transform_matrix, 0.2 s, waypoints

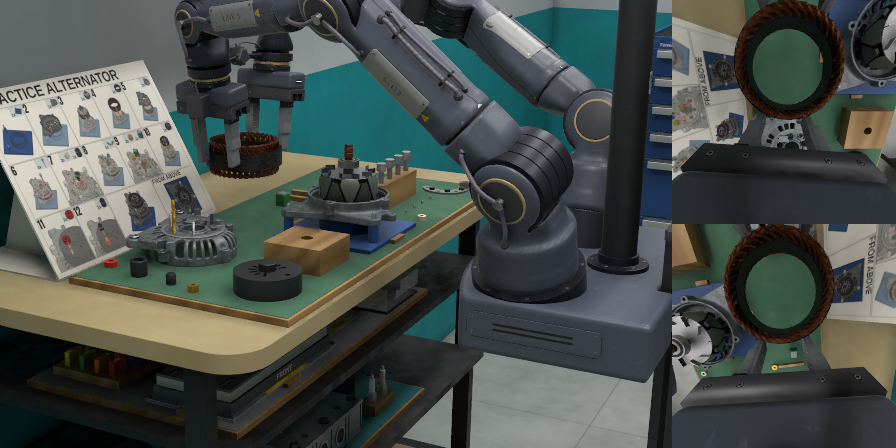R 587 -13 144, 0 12 -99, 100 -6 0, 51. L 597 123 144, -1 -12 -99, -100 8 0, 51. Base. Camera -387 1596 547, 44 -85 -28, -89 -46 1
right matrix: 0.062 0.998 0.004 0.587 0.991 -0.062 0.122 -0.013 0.122 -0.004 -0.992 0.144; gripper: 0.051
left matrix: -0.079 -0.997 -0.012 0.597 -0.989 0.079 -0.125 0.123 0.125 0.002 -0.992 0.144; gripper: 0.051
base: 0.000 0.000 0.000

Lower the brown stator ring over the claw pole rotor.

right matrix: 0.056 0.998 0.011 0.580 0.983 -0.057 0.173 0.000 0.173 0.001 -0.985 0.186; gripper: 0.050
left matrix: -0.091 -0.996 -0.015 0.589 -0.980 0.092 -0.174 0.103 0.175 -0.001 -0.985 0.186; gripper: 0.050
